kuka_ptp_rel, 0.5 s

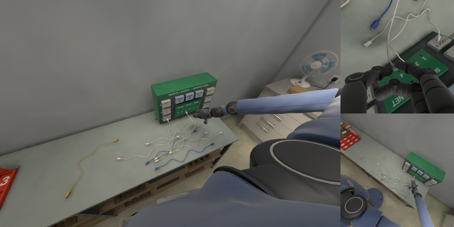R joints 59 85 -99 115 -10 -21 44, 662 -532 156, 65 15 -74, 40 77 50, 0, tips 0 -22 168, 15 5 173, -15 -25 119. Torso joints 931. Base. Head -24 47. Camera 126 -43 927, 62 -27 -73, -40 -92 -1

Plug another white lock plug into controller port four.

PTP_REL {A1 3.91, A2 -5.83, A3 -4.08, A4 -7.69, A5 0.94, A6 1.78, A7 0.26}
GRIP(0.4)
SET_torso({t1 -1.0})
SET_base({forward 0.0, left 0.0, turn_left -0.05})
